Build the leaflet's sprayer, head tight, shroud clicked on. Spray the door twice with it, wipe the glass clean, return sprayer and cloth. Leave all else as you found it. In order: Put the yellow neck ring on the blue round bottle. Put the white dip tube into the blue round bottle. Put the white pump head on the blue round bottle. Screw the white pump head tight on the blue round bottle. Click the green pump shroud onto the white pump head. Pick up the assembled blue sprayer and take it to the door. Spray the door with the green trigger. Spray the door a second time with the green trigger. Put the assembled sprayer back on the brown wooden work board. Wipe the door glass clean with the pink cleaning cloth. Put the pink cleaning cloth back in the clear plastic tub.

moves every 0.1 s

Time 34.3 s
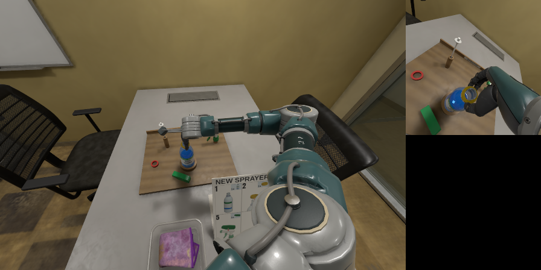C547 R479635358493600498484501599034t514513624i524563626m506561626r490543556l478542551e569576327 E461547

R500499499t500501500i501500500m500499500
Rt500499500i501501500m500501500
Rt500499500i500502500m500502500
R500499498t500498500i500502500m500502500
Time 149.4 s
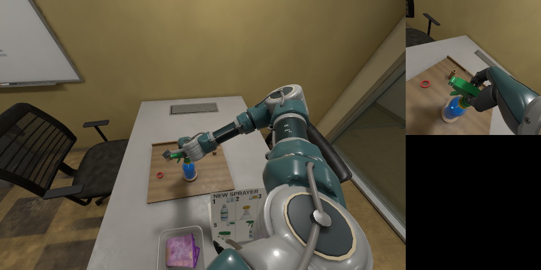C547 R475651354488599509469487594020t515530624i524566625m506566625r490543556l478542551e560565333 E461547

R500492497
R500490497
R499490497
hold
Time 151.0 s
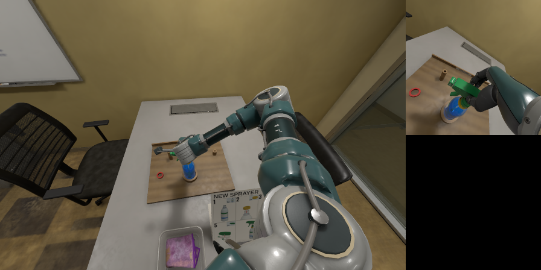C547 R475651354490599513497486599020t515530624i524566625m506565625r490543556l478542551e552567335 E461547

R500499498500502500500
hold
hold
hold
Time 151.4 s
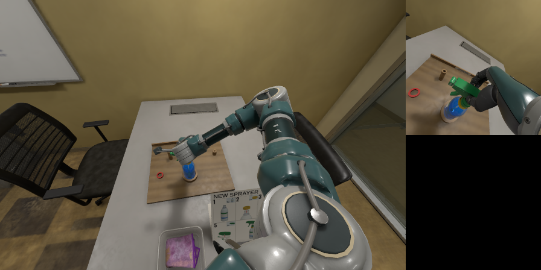C547 R474651354491599513498486599020t515530624i523566625m505565625r490543556l478542551e551567335 E461547

hold
R500499499t503526490i499488496m500487495
R500498499t501509498i500496499m500495499
R500497498t500499500i500501500m500501500
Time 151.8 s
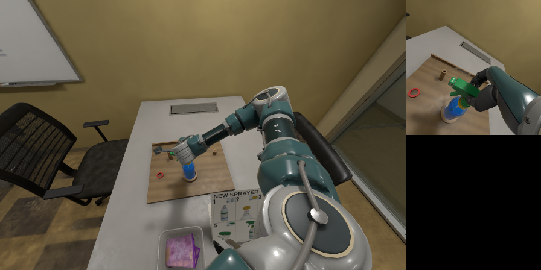C547 R474651354491599513497486599022t515529624i523566625m506565626r490543556l478542551e551567335 E461547

R500495498t500499500
R500490498t500499500i500502500m500502500
R500484498t500499500i500502500m500502500
R500476498t500494500i500506500m500506500r500499501l500499501e506488499
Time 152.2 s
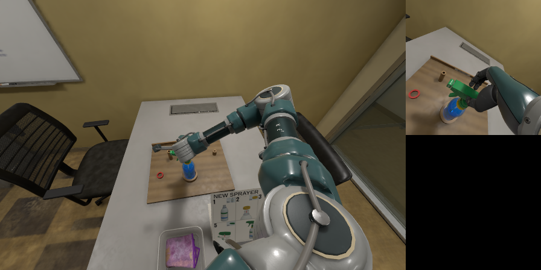C547 R474646354490599513498486599027t515527624i523569625m505568626r490543556l478542551e553566335 E461547

R500472498t500489500i500511500m500512499r500499502l500500503e507485499
R500477499t500485500i500515500m500515499r500498506l500499504
R500487498t500483500i500517500m501517500r500499504l501497504
R500494498t500482500i500518500m501517500r500498507l501498505
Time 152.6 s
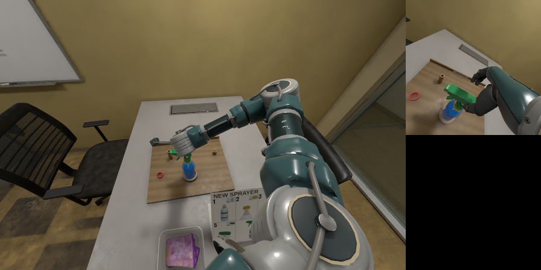C547 R474639354490599513498486599056t515513624i523584626m506583625r490541560l478540555e555561335 E461547

Rt500481500i501518500m501517500r500499505
Rt500482499i500516499m500517500
Rt500487498i500509499m500512500r500500502l500500502
Ri500504499
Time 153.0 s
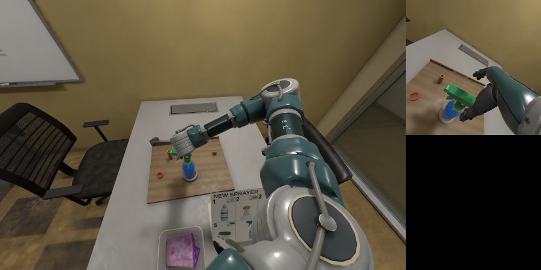C547 R474638354490599513498486599096t515490624i523605625m506604626r490540565l478539559e555561334 E461547

hold
hold
hold
hold
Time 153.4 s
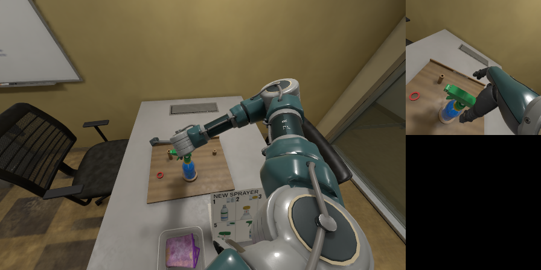C547 R474638354490599513498486599096t515488623i524606624m506606625r490540566l478539560e555561334 E461547

hold
hold
hold
hold
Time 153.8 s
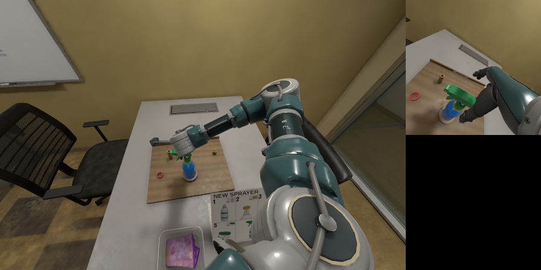C547 R474638354490599513498486599096t515488623i524606624m506606625r490540566l478539560e555561334 E461547

hold
hold
hold
hold
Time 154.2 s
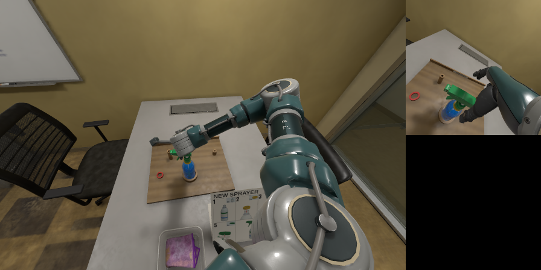C547 R474638354490599513498486599096t515488623i524606624m506606625r490540566l478539560e555561334 E461547

hold
hold
hold
hold
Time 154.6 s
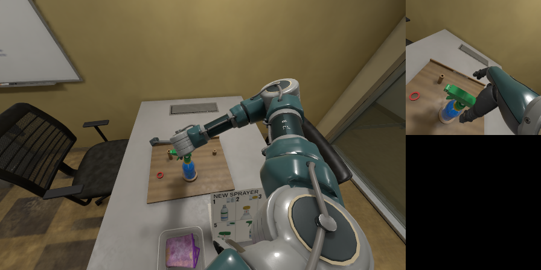C547 R474638354490599513498486599096t515488623i524606624m506606625r490540566l478539560e555561334 E461547

hold
hold
R507498502498499504500
R516497506496497510500
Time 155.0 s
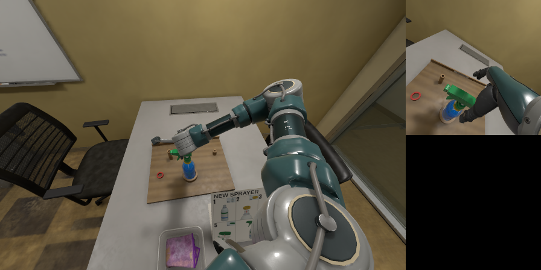C547 R476638355487599511497488599096t515488623i524606624m506606625r490540566l478539560e557561334 E461547

R527496511494494517500
R533496513493492521500
R534496514493492523500
R531498513493492524500
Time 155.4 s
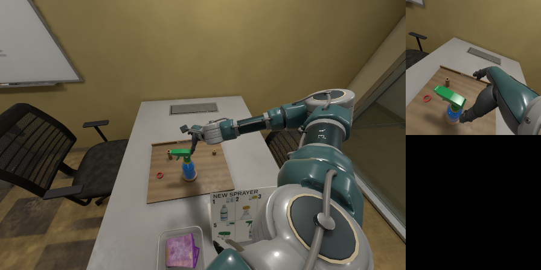C547 R487637361460592500489496599096t515488623i524606624m506606625r490540566l478539560e580561321 E461547

R528500512493492523500
R526503512493492523500
R524505511493492523500
R522509510492492523500
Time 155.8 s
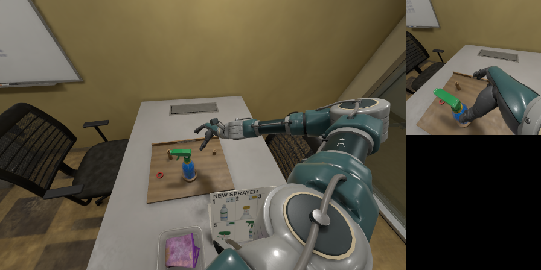C547 R496638365434574485478501598096t515488623i524606624m506606625r490540566l478539560e592561311 E461547

R519512508493492522500
R514516506493492522500
R508521504493493522500
R501527501493492522500
